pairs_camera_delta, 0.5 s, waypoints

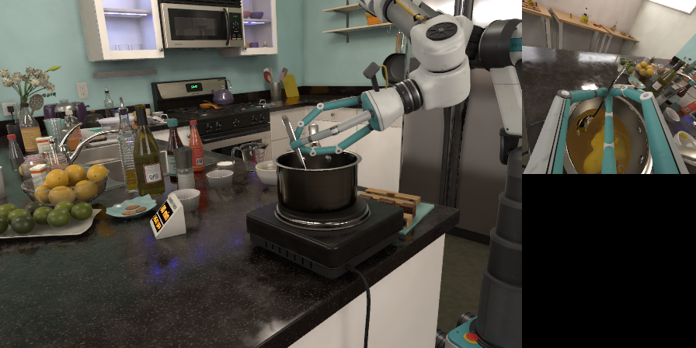R 67 -58 721, -91 38 15, 9 -17 98, 0, tips 0 -8 198, 3 2 198, -3 2 199. Base. Camera 371, -5 -96 -28

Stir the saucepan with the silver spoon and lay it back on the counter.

position x=+26 y=-14 z=+56 rotation rx=+15.6 ry=+0.8 rz=-7.9 grip=+41 thumb thumb_x=+0 thumb_y=+23 thumb_z=-10 index index_x=-32 index_y=-18 index_z=-18 middle middle_x=+32 middle_y=-18 middle_z=-18 | base forward=+0 left=+0 turn_left=+0.0
